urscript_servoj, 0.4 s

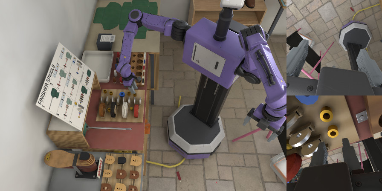R joints 97 79 59 111 76 79 -110, 402 -333 64, -11 23 -97, -91 -42 0, 31. L joints 162 -16 -48 88 60 -112 -8, 423 413 493, 0 0 -100, 0 -100 0, 94. Torso joints 794. Camera 1018 396 1347, -40 -42 -82, -69 73 -4
servoj([1.7008, 1.3786, 1.0344, 1.9404, 1.3328, 1.3705, -1.9260]) # right
rq_move(171) # right
servoj([2.8254, -0.2827, -0.8395, 1.5303, 1.0558, -1.9479, -0.1459]) # left
rq_move(0) # left
set_torso([0.794])

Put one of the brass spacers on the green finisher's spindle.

servoj([1.6092, 1.3067, 0.9993, 1.8648, 1.3733, 1.2205, -1.8977]) # right
servoj([2.8261, -0.2830, -0.8398, 1.5312, 1.0556, -1.9478, -0.1465]) # left
